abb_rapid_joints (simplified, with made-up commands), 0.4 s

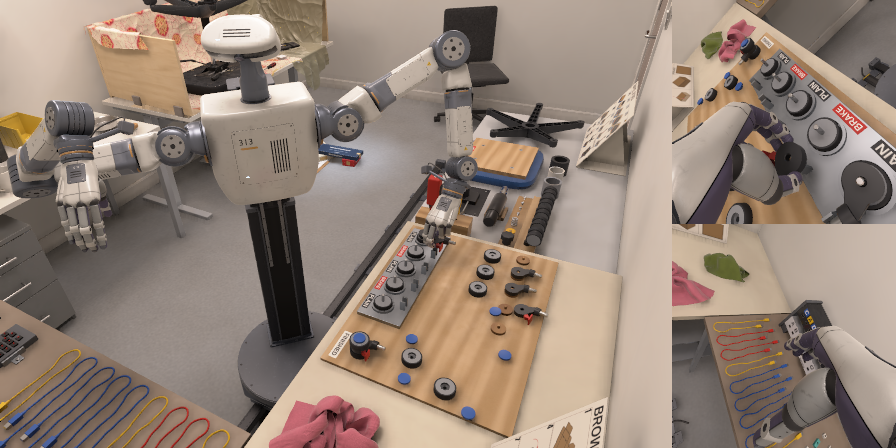R joints 26 86 18 130 91 -98 39, 380 -365 416, 0 0 -100, 100 0 0, 96, tips 15 -12 123, 21 106 124, 4 106 125, -13 107 122, -28 104 102. L joints 10 119 -75 120 11 26 41, 232 448 85, 0 0 -100, -62 78 0, 32, tips 15 -24 124, 24 -72 126, 7 -71 125, -10 -43 56, -22 -42 51. Torso joints 729. Base. Camera 1268 -71 959, -80 17 -58, 25 97 -5
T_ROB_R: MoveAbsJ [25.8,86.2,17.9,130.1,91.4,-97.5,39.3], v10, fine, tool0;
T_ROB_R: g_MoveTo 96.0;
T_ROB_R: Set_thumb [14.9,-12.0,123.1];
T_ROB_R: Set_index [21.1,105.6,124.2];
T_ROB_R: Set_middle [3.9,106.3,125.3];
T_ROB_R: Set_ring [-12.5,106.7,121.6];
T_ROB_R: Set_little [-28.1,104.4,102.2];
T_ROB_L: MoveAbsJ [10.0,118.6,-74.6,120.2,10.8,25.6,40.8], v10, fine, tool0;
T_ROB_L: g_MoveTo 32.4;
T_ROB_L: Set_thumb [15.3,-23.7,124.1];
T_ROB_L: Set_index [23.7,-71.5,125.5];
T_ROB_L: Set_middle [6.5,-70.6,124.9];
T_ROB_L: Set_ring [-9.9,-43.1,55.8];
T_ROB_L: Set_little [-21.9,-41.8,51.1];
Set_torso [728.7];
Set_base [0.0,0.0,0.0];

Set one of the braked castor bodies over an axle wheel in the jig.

T_ROB_R: MoveAbsJ [25.8,86.3,17.8,130.1,91.5,-97.3,39.3], v10, fine, tool0;
T_ROB_L: MoveAbsJ [15.3,119.1,-80.4,129.8,13.6,16.8,36.2], v150, fine, tool0;
T_ROB_L: g_MoveTo 17.1;
T_ROB_L: Set_thumb [16.9,-36.8,121.0];
T_ROB_L: Set_index [22.6,-63.5,123.6];
T_ROB_L: Set_middle [6.4,-65.6,123.1];
T_ROB_L: Set_ring [-10.0,-43.3,55.6];
T_ROB_L: Set_little [-21.2,-41.0,51.2];
Set_base [0.1,0.0,0.0];
